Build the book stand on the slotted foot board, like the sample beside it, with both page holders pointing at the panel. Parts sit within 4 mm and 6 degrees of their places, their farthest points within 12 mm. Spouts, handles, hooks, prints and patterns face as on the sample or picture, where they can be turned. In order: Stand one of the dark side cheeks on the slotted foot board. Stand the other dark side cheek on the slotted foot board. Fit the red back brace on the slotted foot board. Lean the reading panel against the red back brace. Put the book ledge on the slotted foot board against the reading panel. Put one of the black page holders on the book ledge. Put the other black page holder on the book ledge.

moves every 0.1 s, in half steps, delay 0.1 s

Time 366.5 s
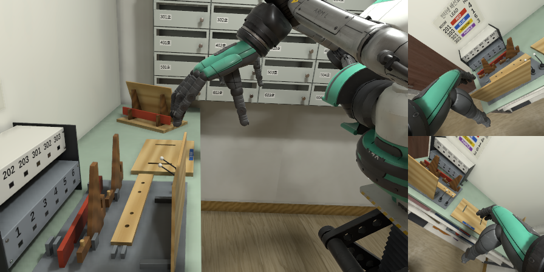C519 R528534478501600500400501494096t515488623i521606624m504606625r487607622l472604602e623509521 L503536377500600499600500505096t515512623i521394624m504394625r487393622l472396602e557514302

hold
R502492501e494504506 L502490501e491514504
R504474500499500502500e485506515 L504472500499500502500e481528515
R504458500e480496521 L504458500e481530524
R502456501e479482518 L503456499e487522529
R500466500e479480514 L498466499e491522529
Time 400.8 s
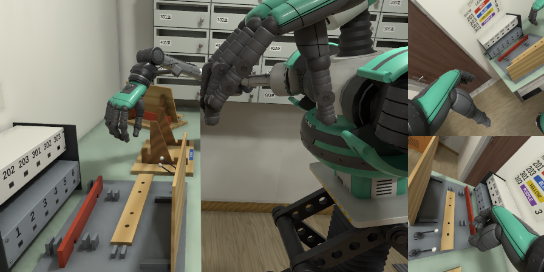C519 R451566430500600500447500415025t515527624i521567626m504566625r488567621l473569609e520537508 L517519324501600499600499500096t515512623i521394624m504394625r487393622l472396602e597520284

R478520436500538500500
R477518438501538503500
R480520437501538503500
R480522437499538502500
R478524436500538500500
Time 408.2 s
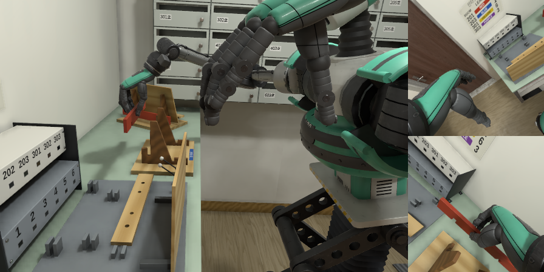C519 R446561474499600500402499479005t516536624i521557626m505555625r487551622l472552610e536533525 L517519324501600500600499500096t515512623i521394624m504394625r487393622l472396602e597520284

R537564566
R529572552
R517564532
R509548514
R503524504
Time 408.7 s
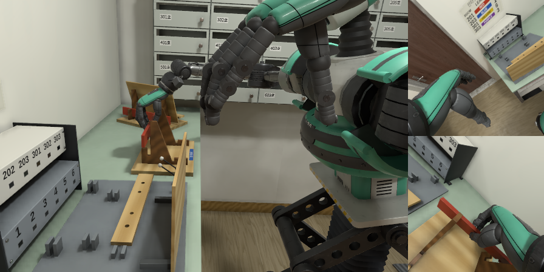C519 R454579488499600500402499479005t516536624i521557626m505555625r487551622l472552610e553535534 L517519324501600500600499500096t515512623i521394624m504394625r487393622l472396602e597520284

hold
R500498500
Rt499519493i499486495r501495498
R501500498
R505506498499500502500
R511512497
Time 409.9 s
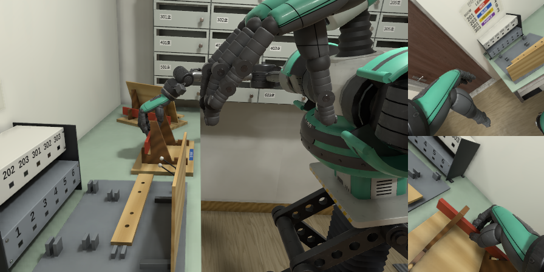C519 R456582487498600499402498479005t516535625i522556626m504554625r487551622l472552610e555535534 L517519324501600500600499500096t515512623i521394624m504394625r487393622l472396602e597520284

R500500500498500499500
R500502500
R500502500498502499500
R500502500
R500504500
R500506500
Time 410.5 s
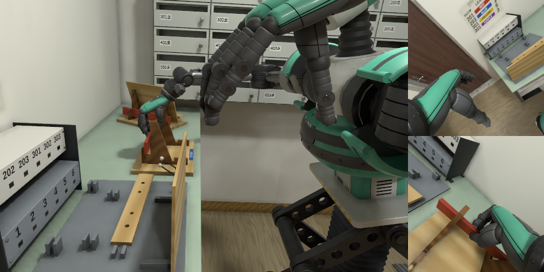C519 R455583487499600498402498480005t516535625i522556626m504554625r487551622l472552610e554535534 L517519324501600500600499500096t515512623i521394624m504394625r487393622l472396602e597520284

R500508500
R500510500e498496499
R500510500e498496499
Re500498500
R502502501i498486494m500497499
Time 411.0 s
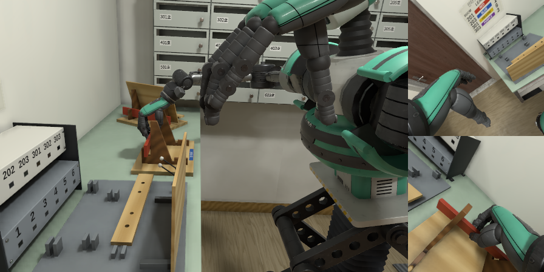C519 R455585487499600498402498480005t516535625i522556626m504554625r488551622l472552610e554535534 L517519324501600500600499500096t515512623i521394624m504394625r487393622l472396602e597520284

hold
hold
R501500498
R503502499499500497500
R503504499
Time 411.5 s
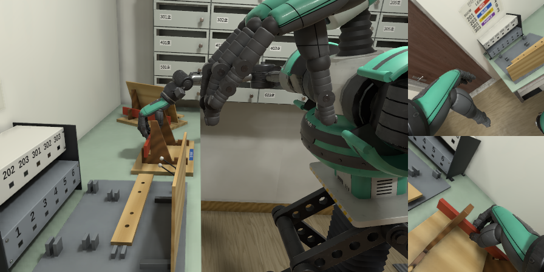C519 R455585487499600498402498480005t515535625i521556626m504554625r487551622l472552610e554535534 L517519324501600500600499500096t515512623i521394624m504394625r487393622l472396602e597520284

hold
hold
hold
R500502500498500499500
R500504500
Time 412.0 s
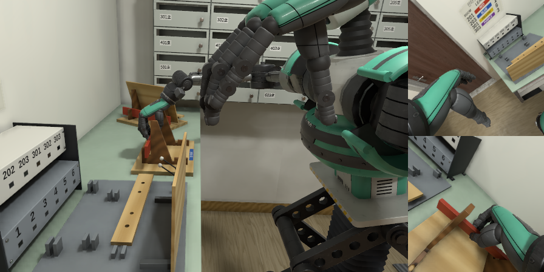C519 R456586487500600497402499480005t515535625i521556626m504554625r487551622l472552610e554535534 L517519324501600500600499500096t515512623i521394624m504394625r487393622l472396602e597520284

R500506500
R501510498
R501514498
R501516498
R501512498499500497500
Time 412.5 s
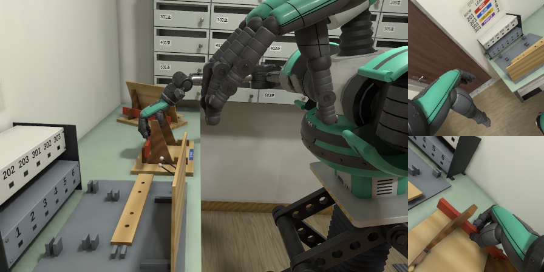C519 R456587488500600497402499480005t515535625i521555625m504554625r488551622l472552610e554535534 L517519324501600500600499500096t515512623i521394624m504394625r487393622l472396602e597520285

hold
hold
R500508496507500499500
R501508494513500500500
R499506493518498501500
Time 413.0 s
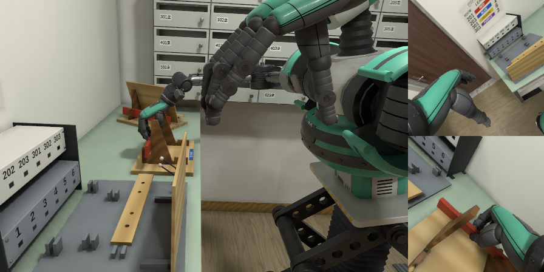C519 R456587488500600500402500480005t515535625i521555625m504554625r488550622l472552610e554535534 L517519324501600500600499500096t515512623i521394624m504394625r487393622l472396602e597520284

R499504493521498500500
R499504493523500499500
R501502494522500501500
R501502494518500501500
R500502496514500499500
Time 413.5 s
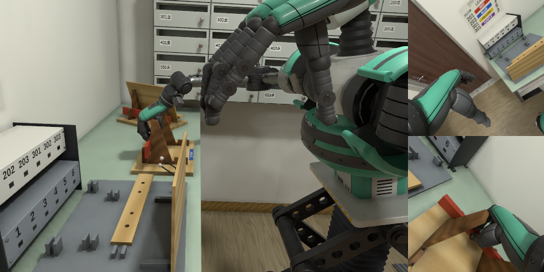C519 R455587487500598519402503480005t515534625i521555625m504554625r488551622l472552610e549537532 L517519324501600500600499500096t515512623i521394624m504394625r487393622l472396602e597520284

R502504496512500499500
R501504498511500501500
R501506498509500500500
R502506496510498499500
R502506496512498499500
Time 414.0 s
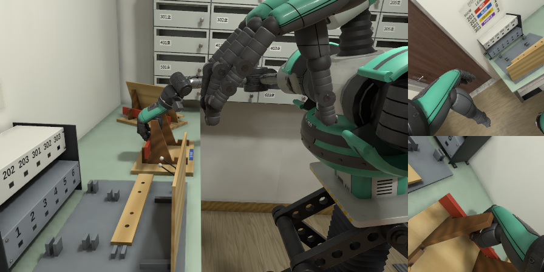C519 R455587487499596526402505481005t514535625i521555625m504554625r487551622l472552610e547537531 L517519324501600500600499500096t515512623i521394624m504394625r487393622l472396602e597520284

R502506496512500499500
R502506496510500499500
R501506498510500499500
R501506498509500500500
R500506500509500500500
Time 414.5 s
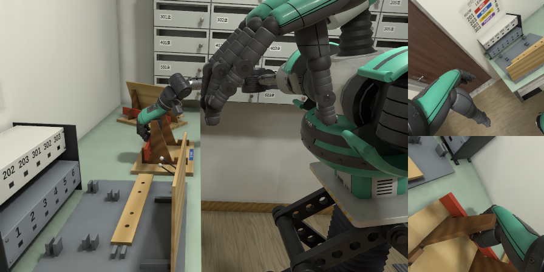C519 R455587486499594534402506481005t515535625i521555625m504554625r487551622l472552610e545538530 L517519324501600500600499500096t515512623i521394624m504394625r487393622l472396602e597520284

hold
R501508503t501521492i499488495m500498499r501495497
hold
hold
R503508504504500502500t502525490i500486494m500496498
R503510504504500505500t504536483i500481491m500493497r501493496
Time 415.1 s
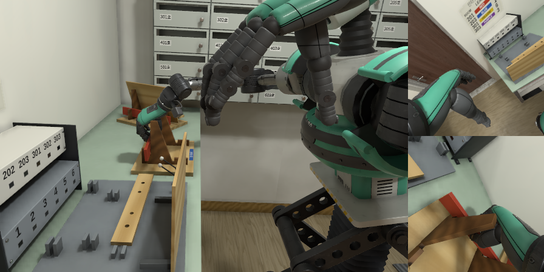C519 R455587486499593536402506480005t514535625i520555625m504554625r488551622l472552610e544539529 L517519324501600500600499500096t515512623i521394624m504394625r487393622l472396602e597520284

R503510504503500506500t504537481i500480490m500493496
R504512505502500508500
R504512505502500508500r502492496
R503514506505500507500
R502518505503500506500
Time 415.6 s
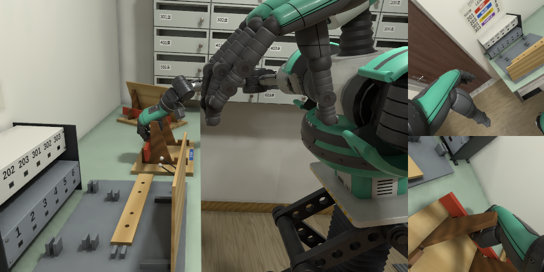C519 R456588486494593536402502481004t514536624i519555625m503554625r487552622l472552610e546539530 L517519324501600500600499500096t515512623i521394624m504394625r487393622l472396602e597520284

R502522505
R502520505
R500524504
R500526504
R500524504504502502500
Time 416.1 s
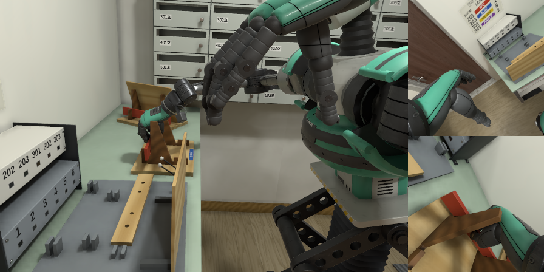C519 R456590486492593536402499481003t514536624i519555625m503554625r488553622l472552610e547539530 L517519324501600500600499500096t515512623i521394624m504394625r487393622l472396602e597520284

Rt506536481i501480491m501490495r500495497
hold
hold
hold
R500518504
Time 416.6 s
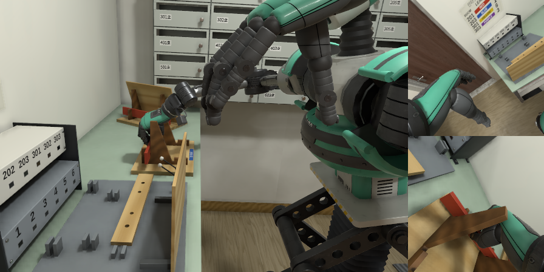C519 R456591486491593536402498481003t514536624i517555625m503554625r487553621l472552610e548540531 L517519324501600500600499500096t515512623i521394624m504394625r487393622l472396602e597520284

R500522504
R500526504505500498500
R500526504
R500528504
R500528504
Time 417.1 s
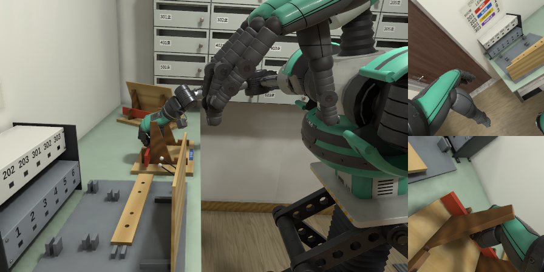C519 R456593486491593536402498481003t514536624i517555625m503554625r487552621l472552610e547540530 L517519324501600500600499500096t515512623i521394624m504394625r487393622l472396602e597520284

R500528504e495502497
hold
hold
hold
R500526504502500496500
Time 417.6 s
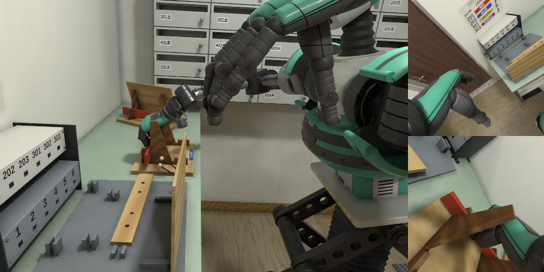C519 R456594486490593535402497481003t514536624i517555625m503554625r487552621l472552610e548540531 L517519324501600500600499500096t515512623i521394624m504394625r487393622l472396602e597520285

R500524504497500496500
R500520504492502494500
R499516506486502492500t504528488i503483493m501493497r501497499
R497508505481500492500t501510497i501495498m501498499r500499500
R498502504480500494500t500499500i499500500m500501500r500501500l500501500
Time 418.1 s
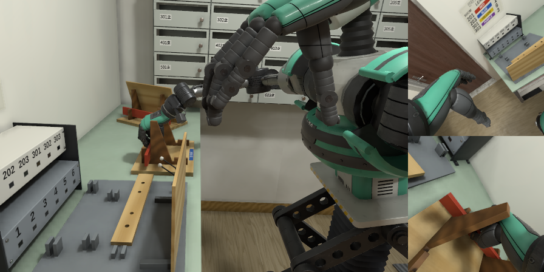C519 R456593487494597524402499481004t514535624i519556625m503554625r487552621l472552610e549538532 L517519324501600500600499500096t515512623i521394624m504394625r487393622l472396602e597520284

R498502504479502493500i498501500m500502500r500502500l500502500
R500502504479502493500t500499500i499502500m500502500r500503500l500503500
R500500504480500496500t500499500i499502500m500503500r500503500l500503500
R500500504480500496500t501496499i499506499m500507500r500507500l500506500
R500494504482500495500t501493499i502508500m500509500r500509500l500510500
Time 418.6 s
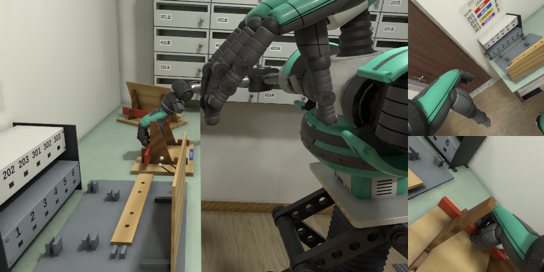C519 R456593487499600508402500481010t513533624i516558625m503557625r487556621l472555610e552537533 L517519324501600500600499500096t515512623i521394624m504394625r487393622l472396602e597520284

R499486502488500496500t501495500i503506500m501507500r500509500
R499470502492500498500t501498501i503503501l501507500
R500458500i502501501m501501501l500505500
R500454500i502500500
R500460500
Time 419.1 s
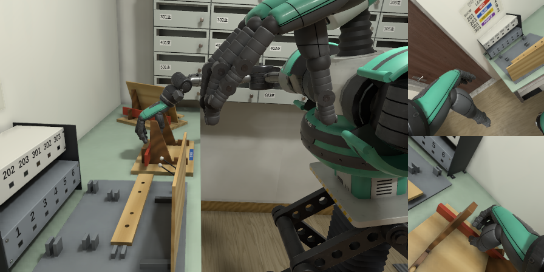C519 R456587487501600499402501481023t515528624i520566626m504566625r487566621l472567610e553536534 L517519324501600500600499500096t515512623i521394624m504394625r487393622l472396602e597520284

R500478500498500499500
R500492500
hold
hold
R501480498t500499500i500502501m500502500r500502500l500502500
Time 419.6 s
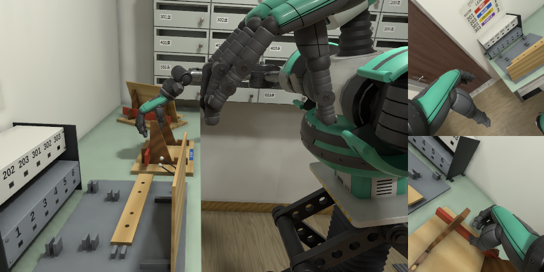C519 R456582487502600498402501481023t515528624i521565625m504566626r487566621l472568610e553535534 L517519324501600500600499500096t515512623i521394624m504394625r487393622l472396602e597520284

R503454495
R508428486i500502500
R510412473
R516408454e479480493
R520414438500502500500e470482488
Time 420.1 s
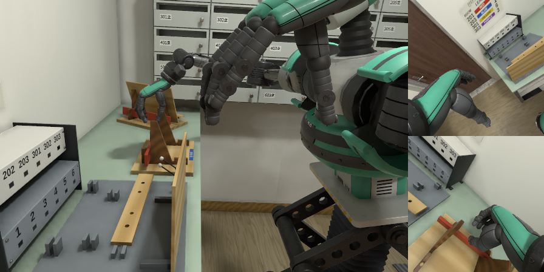C519 R457566483501600498402501481026t515527624i521567625m504567626r487568621l472570610e552532534 L517519324501600500600499500096t515512623i521394624m504394625r487393622l472396602e597520284

R525426425e463486485
R528438415500502500500
R531450408
R532460403500502500500
R533470400
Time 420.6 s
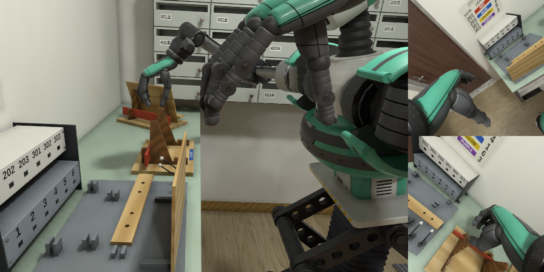C519 R465549461501600499401501483026t515527624i521568625m504567626r487568621l472570610e541529529 L517519324501600500600499500096t515512623i521394624m504394625r487393622l472396602e597520284

R534478398500502500500
R535484396500502500500e438486446
R534490395500502500500e439484440
R534494395500502500500e439486431
R535498396500502500500e442488426
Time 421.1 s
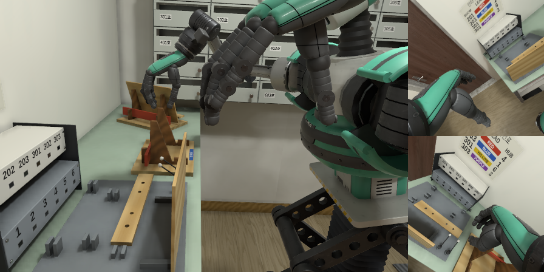C519 R475544430501600499401501485026t515527624i521568625m504567626r487568621l472570610e522525512 L517519324501600499600499500096t515512623i521394624m504394625r487393622l472396602e597520284

R535502396500502500500e446488419
R535504396500502500500e451488414
R535508396500502500500e456490408
R535514396500502500500e466478411
R533516400e476466414
